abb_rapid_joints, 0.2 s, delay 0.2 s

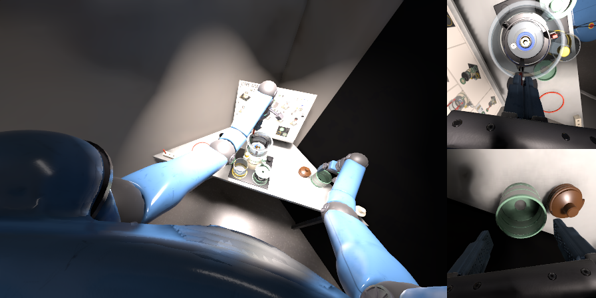R joints 23 34 53 3 -76 -13, 632 -440 918, 20 -4 -98, 18 98 0, 94. L joints -18 50 61 -1 -111 78, 664 26 1118, 1 1 -100, -87 49 -1, 5. Torso joints 801. Base. Camera 98 22 1715, 53 18 -83, 32 -95 0
T_ROB_R: MoveAbsJ [23.0,34.4,53.3,2.6,-76.3,-13.2], vmax, fine, tool0;
T_ROB_R: g_MoveTo 94.0;
T_ROB_L: MoveAbsJ [-18.3,50.2,61.1,-0.8,-110.7,78.5], vmax, fine, tool0;
T_ROB_L: g_MoveTo 4.7;
Set_torso [801.1];
Set_base [0.0,0.0,0.0];

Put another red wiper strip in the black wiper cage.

T_ROB_R: MoveAbsJ [23.1,34.5,53.1,2.6,-76.2,-13.2], vmax, fine, tool0;
T_ROB_L: MoveAbsJ [-18.4,49.4,58.4,-0.9,-107.5,78.6], vmax, fine, tool0;
T_ROB_L: g_MoveTo 0.0;
